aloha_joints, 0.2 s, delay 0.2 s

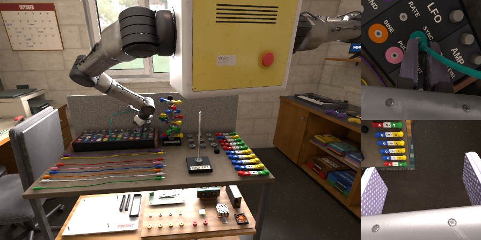R joints 122 84 -109 125 99 -98 40, 366 -420 471, 0 0 -100, 0 -100 0, 94. L joints 70 38 -118 99 34 -68 127, 501 253 99, 40 28 -87, 63 -78 3, 10. Torso joints 509. Camera -514 268 528, 91 -23 -36, -25 -97 -1
[1.224, 0.665, -2.051, 1.723, 0.594, -1.187, 2.216, 0.11, 2.122, 1.474, -1.909, 2.175, 1.732, -1.715, 0.702, 1.00, 0.509]

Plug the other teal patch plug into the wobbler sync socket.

[1.217, 0.656, -2.059, 1.710, 0.583, -1.189, 2.222, 0.00, 2.120, 1.474, -1.910, 2.176, 1.731, -1.713, 0.702, 1.00, 0.510]
